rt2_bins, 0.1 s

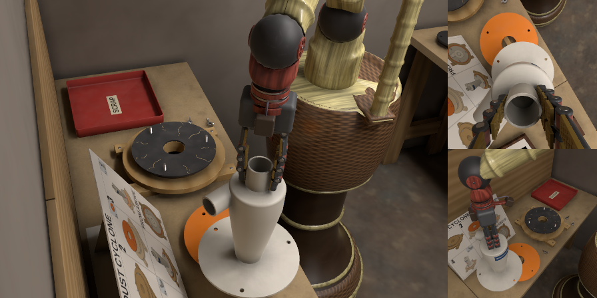R 418 497 359, 0 -1 -100, -91 42 0, 47. Camera 672 1126 992, -21 -73 -65, -97 24 5

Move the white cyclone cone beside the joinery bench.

0 124 147 127 128 128 128 182
